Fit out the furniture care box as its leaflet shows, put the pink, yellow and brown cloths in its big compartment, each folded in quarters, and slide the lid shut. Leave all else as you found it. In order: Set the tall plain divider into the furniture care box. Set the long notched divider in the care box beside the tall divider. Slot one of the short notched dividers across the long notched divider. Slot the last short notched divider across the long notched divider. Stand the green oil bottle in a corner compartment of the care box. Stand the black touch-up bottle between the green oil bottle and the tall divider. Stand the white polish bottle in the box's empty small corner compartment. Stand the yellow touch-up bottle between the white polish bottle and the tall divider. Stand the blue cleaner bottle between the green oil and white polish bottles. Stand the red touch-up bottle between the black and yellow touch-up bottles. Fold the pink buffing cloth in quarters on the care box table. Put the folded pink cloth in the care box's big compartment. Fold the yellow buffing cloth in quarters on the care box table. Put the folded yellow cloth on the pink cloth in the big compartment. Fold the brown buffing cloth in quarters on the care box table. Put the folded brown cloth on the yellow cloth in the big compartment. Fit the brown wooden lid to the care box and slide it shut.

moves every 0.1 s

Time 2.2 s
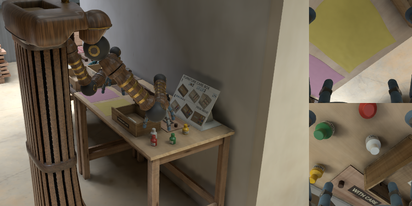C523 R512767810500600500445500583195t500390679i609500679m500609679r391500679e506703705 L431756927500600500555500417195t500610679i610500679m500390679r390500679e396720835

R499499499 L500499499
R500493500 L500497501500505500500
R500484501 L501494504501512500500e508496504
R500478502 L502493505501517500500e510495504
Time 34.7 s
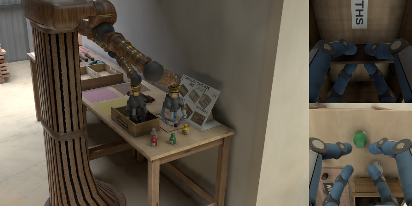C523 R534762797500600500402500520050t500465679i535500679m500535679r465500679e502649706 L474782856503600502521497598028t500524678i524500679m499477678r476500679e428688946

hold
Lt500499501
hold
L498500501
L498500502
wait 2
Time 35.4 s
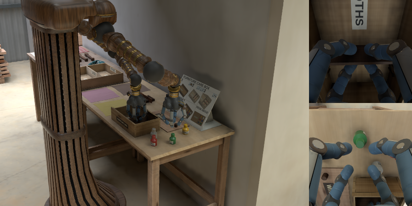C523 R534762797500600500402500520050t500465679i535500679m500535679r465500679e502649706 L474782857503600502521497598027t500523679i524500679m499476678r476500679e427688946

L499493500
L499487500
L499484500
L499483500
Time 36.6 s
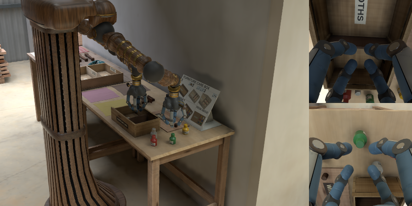C523 R534762797500600500402500520050t500465679i535500679m500535679r465500679e502649706 L474766858500600500515500599027t500523679i524500679m499476678r476500679e428684951

L501500520500493500500
L503499539500486500500
L504499548499483500500
L504500548499483500500e473497524
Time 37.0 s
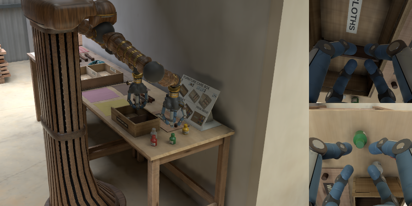C523 R534762797500600500402500520050t500465679i535500679m500535679r465500679e502649706 L475766871500600500498500600027t500523679i524500679m499476678r476500679e419684959

L504500546500483500500e476496522
L505499545501483500500
L505499545501483500500
L505499545500483500500
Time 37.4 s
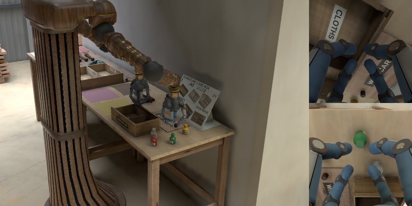C523 R534762797500600500402500520050t500465679i535500679m500535679r465500679e502649706 L477766891500600500472500596027t500523679i524500679m499476678r476500679e407682968

L504499546500483500500
L504499546501484500500
L504499546501484500500
L504500546500483500500
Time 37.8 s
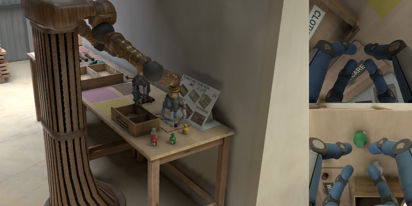C523 R534761797500600500402500520050t500465679i535500679m500535679r465500679e502649706 L479765911500600500449500586027t500523679i524500679m499476678r476500679e396682973

L504503546500483500500
L504506546501483500500e485498506
L504507547501482500500
L504507547500482500500
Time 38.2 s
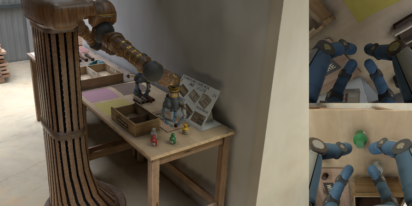C523 R534762797500600500402500520050t500465679i535500679m500535679r465500679e502649706 L481768932500600500428500570027t500523679i524500679m499476678r476500679e388682976

L504508546500482500500
L504507547501482499500
L504507546501483499500
L504507547501483500500e498499501
